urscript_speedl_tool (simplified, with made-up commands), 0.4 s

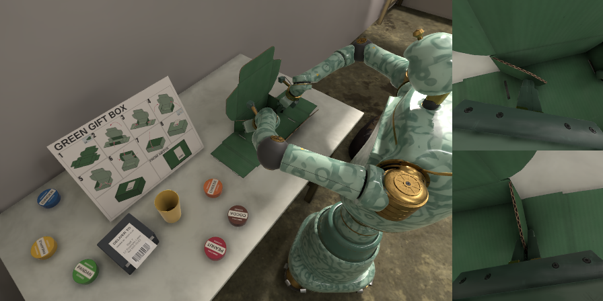R 247 916 970, -29 93 23, 63 0 78, 3. L 96 892 832, -23 79 57, 93 2 35, 0. Base. Camera 1835, -1 79 62, 100 1 0

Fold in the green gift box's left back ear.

right: speedl(in_tool([0.000, 0.000, 0.000, 0.00, 0.00, 0.00]), a=5)
right: rq_move(255)
left: speedl(in_tool([0.069, 0.003, 0.002, 0.10, -0.09, -0.29]), a=5)
left: rq_move(255)
set_base([0.000, 0.000, 0.000])
